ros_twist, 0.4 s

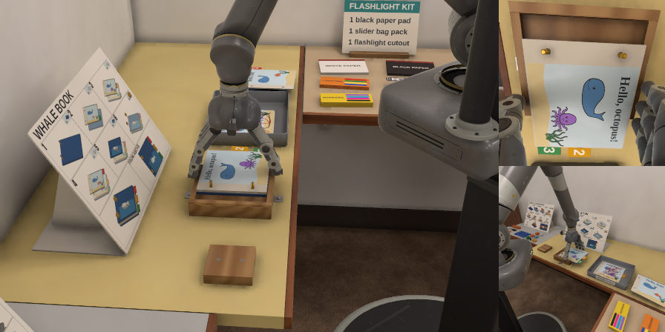R 386 348 57, 1 1 -100, 66 75 1, 152, tips 0 -93 176, 30 90 178, 0 89 178, -30 89 178. Base. Camera -636 1039 804, 69 -50 -52, -59 -81 -1

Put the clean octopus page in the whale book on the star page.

twist: {linear: {x: 0.021, y: -0.022, z: 0.047}, angular: {x: 0.00, y: 0.00, z: 0.00}}
gripper: {position: 0.152}
thumb: {thumb_x: 0.000, thumb_y: 0.000, thumb_z: 0.000}
index: {index_x: 0.000, index_y: 0.000, index_z: 0.000}
middle: {middle_x: 0.000, middle_y: 0.000, middle_z: 0.000}
ring: {ring_x: 0.000, ring_y: 0.000, ring_z: 0.000}
cmd_vel: {linear: {x: 0.000, y: 0.000}, angular: {z: 0.000}}
